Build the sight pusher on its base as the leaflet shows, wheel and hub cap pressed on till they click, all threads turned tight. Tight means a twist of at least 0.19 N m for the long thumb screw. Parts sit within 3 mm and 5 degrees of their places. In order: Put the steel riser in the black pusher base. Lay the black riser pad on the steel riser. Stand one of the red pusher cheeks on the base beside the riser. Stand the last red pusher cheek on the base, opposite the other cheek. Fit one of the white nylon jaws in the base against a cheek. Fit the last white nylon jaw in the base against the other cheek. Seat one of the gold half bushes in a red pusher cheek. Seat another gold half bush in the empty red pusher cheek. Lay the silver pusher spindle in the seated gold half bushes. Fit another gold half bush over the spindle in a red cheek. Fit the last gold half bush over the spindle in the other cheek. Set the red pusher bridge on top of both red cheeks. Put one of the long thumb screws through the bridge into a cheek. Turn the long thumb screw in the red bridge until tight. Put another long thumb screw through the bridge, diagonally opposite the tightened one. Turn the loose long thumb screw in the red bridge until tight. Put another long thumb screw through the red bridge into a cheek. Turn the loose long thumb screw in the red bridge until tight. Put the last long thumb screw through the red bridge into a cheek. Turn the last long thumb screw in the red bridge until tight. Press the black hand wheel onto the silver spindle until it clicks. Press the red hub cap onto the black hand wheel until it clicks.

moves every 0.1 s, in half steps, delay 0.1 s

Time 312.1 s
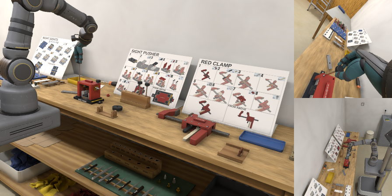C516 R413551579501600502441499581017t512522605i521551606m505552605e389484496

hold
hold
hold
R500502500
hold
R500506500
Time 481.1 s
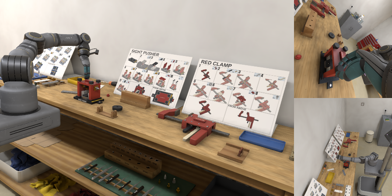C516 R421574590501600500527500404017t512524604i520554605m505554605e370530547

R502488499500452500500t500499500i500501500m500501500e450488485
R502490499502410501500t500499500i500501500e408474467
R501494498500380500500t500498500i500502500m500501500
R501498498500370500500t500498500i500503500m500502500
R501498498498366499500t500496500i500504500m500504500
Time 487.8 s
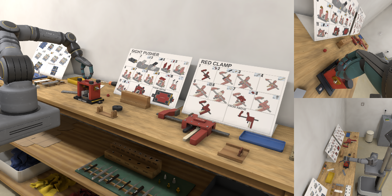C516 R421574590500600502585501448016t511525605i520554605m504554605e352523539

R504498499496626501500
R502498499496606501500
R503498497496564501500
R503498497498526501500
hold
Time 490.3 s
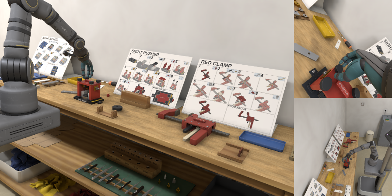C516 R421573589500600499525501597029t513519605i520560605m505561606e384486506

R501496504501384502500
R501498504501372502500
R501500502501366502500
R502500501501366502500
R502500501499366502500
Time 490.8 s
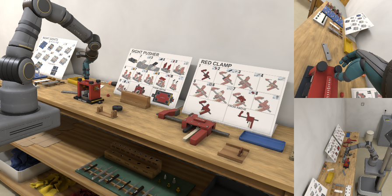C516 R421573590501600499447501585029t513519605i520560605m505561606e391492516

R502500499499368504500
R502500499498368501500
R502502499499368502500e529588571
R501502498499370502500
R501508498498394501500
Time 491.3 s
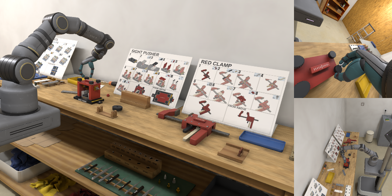C516 R421572590501600500400501499029t513519605i520560605m505561606e402508532

R501514498498424499500
R501514498498458499500
hold
hold
R500498500500500500500
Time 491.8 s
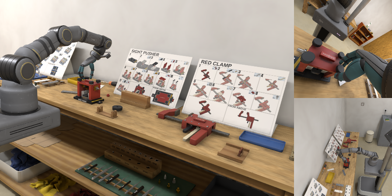C516 R421575590501600499416500446029t513519605i520560605m505561606e403519539

hold
hold
Rt500503500i500498500m500497500
R502500499t500507500i500495500m500494500
Ri500495500
Rt500506500i500495500m500494500
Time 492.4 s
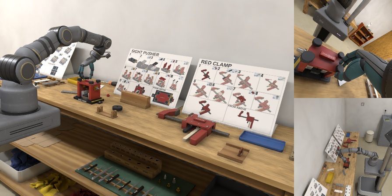C516 R421575590501600499416500446022t513523605i520557605m505557606e403519539

Rt500501499i500494500m500498499
Rt501511497i499495499m500494498
Rt502523492i498491497m500489495
Rt503529488i498488495m500486494
Rt503527488
Rt503527488i498487495
Rm499485493
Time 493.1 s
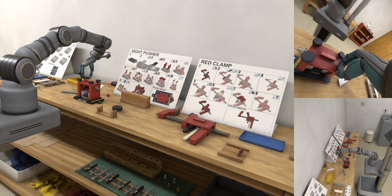C516 R421575590501600499416500446016t513526604i520554605m506555606e403519539

Rt503528488
hold
R501498498
R501498498500502500500t503530487i498486495m498484493
R501498498500532500500t503530486
R501498498502570501500t504531486i497485495
R501498498502602501500
R500498500500614500500
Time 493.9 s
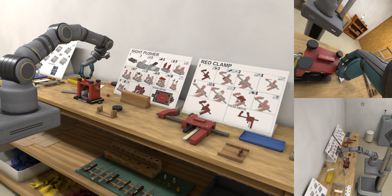C516 R421575590501600499405500468015t513526604i521554605m503554605e404516537

R500498500500618500500e474426446
R500498500500616500500
R500498500500616500500
R500498500500616500500t502531485i498484494
R502498501500616500500
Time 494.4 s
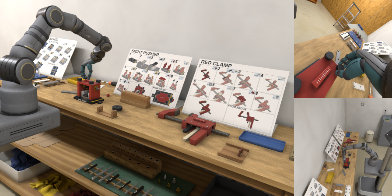C516 R421575590500600499422501562015t514526605i520554605m503553605e396497522

R502498501500616500500
R502498501501616498500
R502498501501616498500
R502498501501608498500
R502498501500600500500
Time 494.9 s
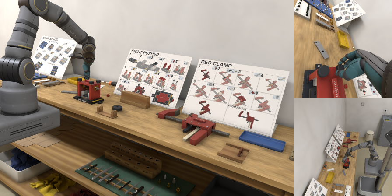C516 R421575589499600499491501600015t513526605i521553605m503553605e388489511

R502500501500592500500t502530486e447492490
R504500501500588500500
R504502501500588500500
R504500501501584498500
R506498502501578498500
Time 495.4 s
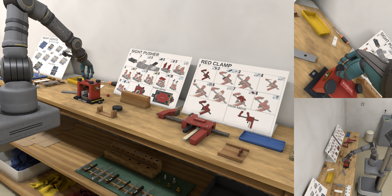C516 R420575589498600500557501582014t510527604i522553605m503554605e375487509

R506496502501560498500
R506498500501536498500
R506498500t510530486m501484492
hold
Rt512530486
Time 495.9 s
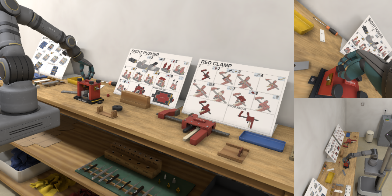C516 R420575590500600501581500559013t506527604i522551605m504554606e357495516

hold
R506498500499508502500t513531486i495486494
R506498500499522502500
R506498500499536502500
R505498497500542500500t514531485
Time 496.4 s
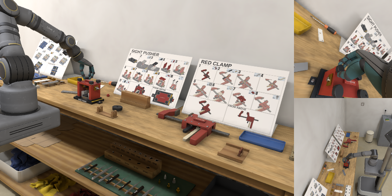C516 R420575590499600501585500553014t507526604i520552605m504554605e356496517

R505498497498544499500
R505498497498542499500
R505498497498536501500
R505498497499522502500t515532485e482530518
hold
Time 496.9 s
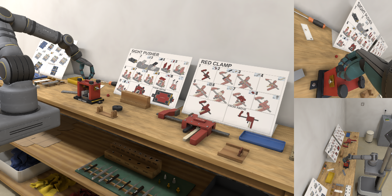C516 R421575590500600501597500526014t507526604i520552605m505554605e347506523

hold
Rt516532484
hold
R505498497498508499500
R505498497498520499500t517532484
R505498497499530502500
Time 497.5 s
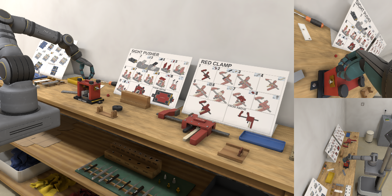C516 R421575590500600501597500524014t507526604i520552605m505554605e346508523

R505498497499536502500
R505498497499536502500t518533483i497484493
R502498499500536500500
R501500502499530502500m500487494
R503500503499520502500
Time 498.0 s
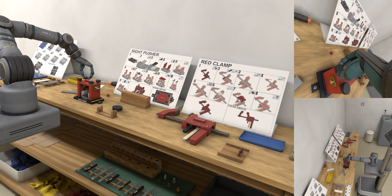C516 R421575589501600501600499499014t509526604i520553605m505551605e344514528

hold
hold
hold
R502500507499512502500
R502500507499524502500
R502500507499532502500
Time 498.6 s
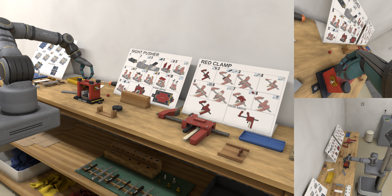C516 R421575589500600501600500492014t509526604i520553605m505550604e344516529

R502500507499534502500
R502500507499536502500
R502500507499534502500
R502500507499524502500t519532483i497482492m499490495
Rt509530486i498486494m499490494
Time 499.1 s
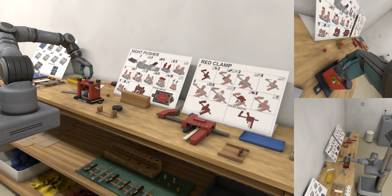C516 R421575589501600500594499466011t507527604i519553605m505549604e346522534

R503500509501504502500
hold
hold
R504500507499512502500
R504500507499524502500
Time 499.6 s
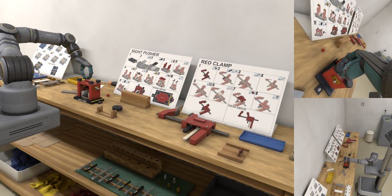C516 R421575589501600501593499462008t505530603i519553605m504548603e346522535

R504500507499532502500
R504500507501532504500
R504500507501534504500t515526488i498485495m501490495
R505500506501532504500t513525488i498486495m501490495
R505500506499522502500
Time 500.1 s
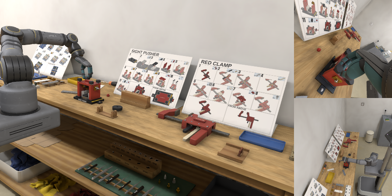C516 R421575589501600501583500444007t502532602i519553604m504549603e350525539

R504500507
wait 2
Rt513522490i499487495m499490495
Rt512514495i499492497m499495497
Rt510498501i500501500m500504500
Rt508486503i500507501m501511502
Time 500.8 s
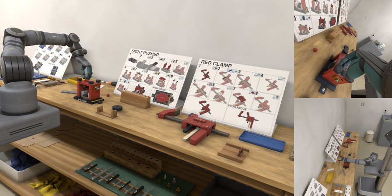C516 R420575589502600500577499436005t501533601i520553605m505549604e352526540

Rt509484503i501507501m501512502
Rt511485502i501507500m501510501
Rt510491501i500503500m500504500
Rt504498501m499500500
Rt500502500i500499500m500499500
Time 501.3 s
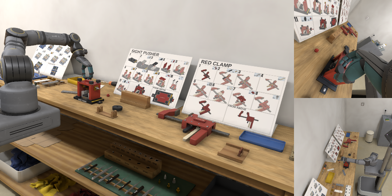C516 R421575590501600501577500436034t515515604i520561605m506562605e353526541

Rt498503500m500499500
hold
hold
Rt499499500i500501500m500501500
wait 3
R502496499
R502494499500496500500
R502492499500486500500
R502494499500474500500
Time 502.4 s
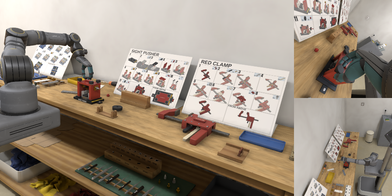C516 R421574590500600500577500436032t513517604i520561605m505562605e353526540

R501496498500464500500
R501498498500458500500
R502498501500456500500e472482473
R502498499500456500500
R502498499500456500500
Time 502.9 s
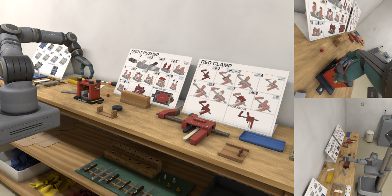C516 R421574590500600500591500459032t512517604i520561605m505562605e348522536

R502500499500454500500
R502500501500454500500
R502500501500454500500
R502500499502454501500
R502498499502454501500
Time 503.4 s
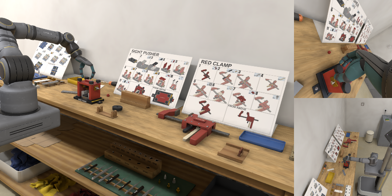C516 R421574590500600500600500492032t512517604i520561605m505562605e345515529

R502498499500454500500
R502500499500456500500
R501502498500460500500
R501502498500464500500
R502502501500474500500
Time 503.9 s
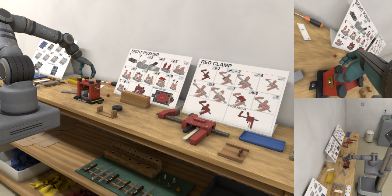C516 R421574590500600500596500527032t512517604i520561605m505562605e347506523

R502502501500484500500
hold
R502502499
R502500499
hold
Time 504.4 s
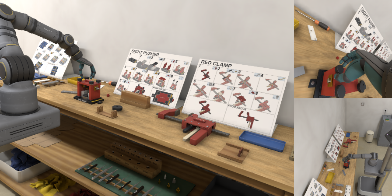C516 R421575590500600500592500539032t512517604i520561605m505562605e350502520

hold
Rt500505500i500495500m500495500
hold
Rt500505500i500495500m500495500
Rt500504500i500494500m500495500
Rt500504500i500494500m500495500
Rt500499500i500494500m500495500
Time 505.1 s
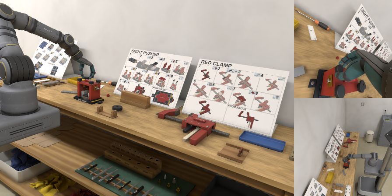C516 R421574590500600500592500539020t513522605i520555606m505555605e350502520

Rt500504499i499497499m500498499
Rt502516495i498492497m500493497
Rt503527490i498488495m499489495
Rt503529488i498485494m499487494
Rm499487494
Ri497485494
Rt504528488
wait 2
R502500501500510500500
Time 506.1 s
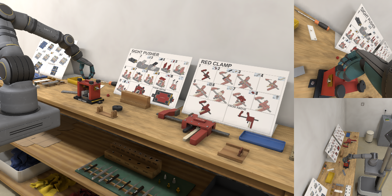C516 R421575590500600500592500539015t512525604i521552605m505553605e349502520

R502500501500522500500e478528517
R502500501500530500500
R502500499499532502500
R502500499499532502500
R502500499500534500500
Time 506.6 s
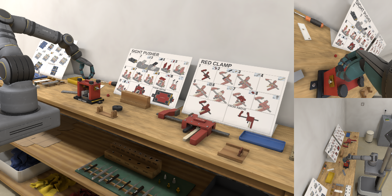C516 R421575590500600500598500522015t510525604i521552605m505553605e346507524

R502498499500534500500
R502498499500532500500t509527488m500486493
hold
R503498497500510500500t512527488m499485493
hold
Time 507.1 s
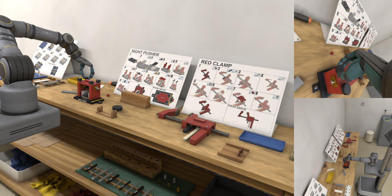C516 R421575590500600500600500501015t508525603i522551605m507554605e344514528

hold
R503498497500514500500
R503498497500524500500t513528488i496486494
R503498497500534500500
R502498499500534500500
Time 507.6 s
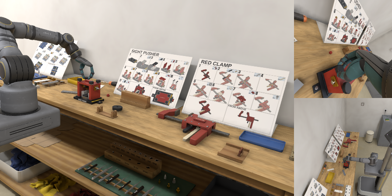C516 R421575590500600501599500490014t508525604i522551605m505553605e344516530

R502498499500536500500
R502498499500532500500t515528488i496485494
R502500499499524502500
hold
Rt517528488i495485494
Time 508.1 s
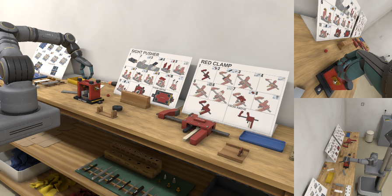C516 R421575590500600500595500470013t507526603i522551605m505553605e346520533

hold
Rt518528487i495484494
R502498499500504500500
R502498499500512500500
R502500499500524500500
R502500499500532500500t519528487i494483493
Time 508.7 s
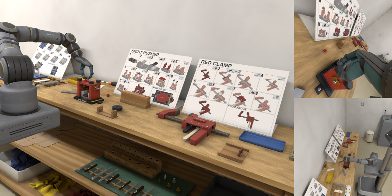C516 R421575590500600500594500465013t507526603i523551605m505553605e347521535

R502500499500534500500
R504498501502534501500
R503500505502534501500e522522523
R504500507502534501500i499482492m500491495
R504500507500532500500
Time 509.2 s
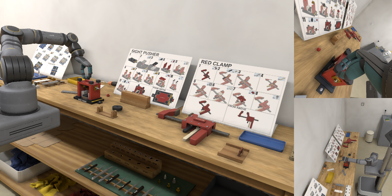C516 R420575589500600500583500444012t509526604i518553606m505548603e350524538

R505500510500522500500m500494497
Rt507526489i497485494m499493497
hold
hold
hold
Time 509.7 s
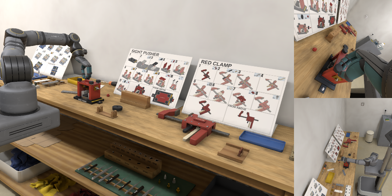C516 R420575589501600500575499434010t506528603i520553606m504548603e353527541

R506500508502510501500
R506500508502522501500
R506500508502530501500
R507498506502532501500t511523490i498484494m500491496
R507498506502532501500
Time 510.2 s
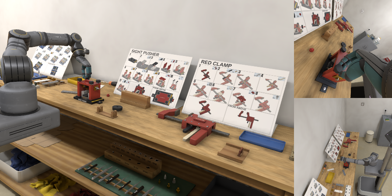C516 R420575589501600500566499425009t504529602i520553606m504548603e355528542

R507498506502532501500
R507498506502532501500t514522491m500491495
R507498506502530501500t512522491m500492496
R507498506502520501500
hold
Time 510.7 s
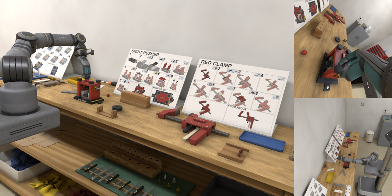C516 R420575589501600500545499411006t501531601i521551605m504549603e363530546

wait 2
Rt513517493i497488495m500493496
Rt512506499i498496498m501500499
Rt509492502i499505499m501509501
Rt508487503i499508500m501511502
Rt510486503i500508500m501511502
Rt510490501m501506501
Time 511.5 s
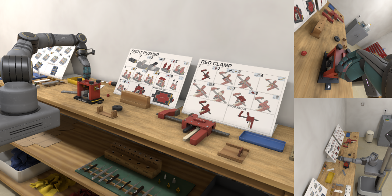C516 R420575590501600500544500410019t506524603i520556605m505556604e364530546

Rt505496501i500502501
Rt501500500
Rt498502500i500499500
hold
Rm500503501
hold
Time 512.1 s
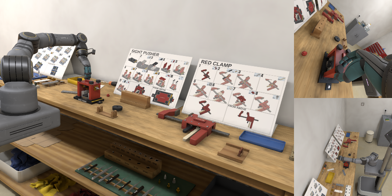C516 R421574590501600500544500410029t513518604i520560605m505560605e364530546

Rm500504501
hold
R502498499
R502494499m501504502
R502490499500498500500
R502486499500494500500m501504501
R501486498500484500500
R501488498499472502500m500499499
R501494498500462500500m499497499
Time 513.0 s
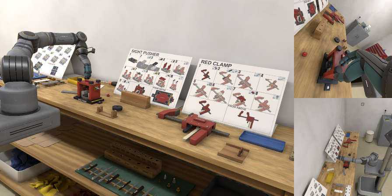C516 R421572590501600500547500412032t513518604i520560605m506564606e363529545

R502496499500458500500e458492481
R500498500500456500500
R502498499500456500500
R502500499500456500500
R502500499500456500500
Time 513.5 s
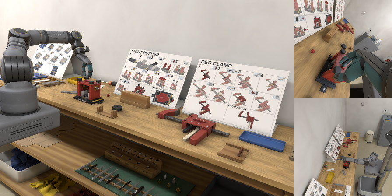C516 R421572590500600500575500433030t513518604i520560605m505561605e353525540

R500500500500456500500
R501500498500454500500
R502498499500454500500
R502498499500456500500
R502498499501456498500
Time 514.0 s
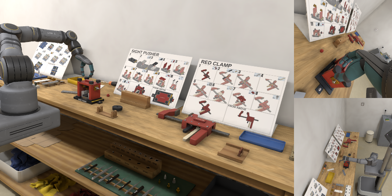C516 R421572590500600500593500463030t513518604i520560605m505561605e347520534

R502500501502456501500e479476471
R502500499500456500500
R502500499500456500500
R502500499500456500500
R502498499502456501500
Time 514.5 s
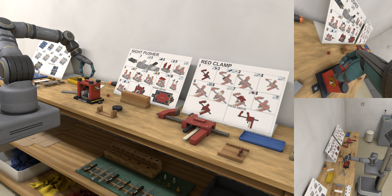C516 R421572590500600500600500493030t513518604i520560605m505561605e344515529

R502498501502456501500
R502498501500456500500
R502500501500456500500
R502500499500458500500
R502500499500464500500
